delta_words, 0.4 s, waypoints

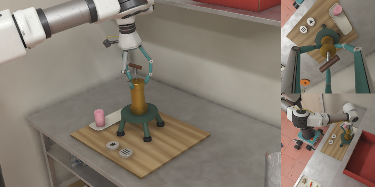R -67 653 1436, 6 100 4, 46 -7 89, 54, tips 0 -33 199, 28 16 199, -29 18 200. Camera 873, -3 44 90, 100 8 0

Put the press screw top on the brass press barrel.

R right 2 up 1 tipaway 3 cw 53 tipleft 3 close 14t499514497i482490495m521486493
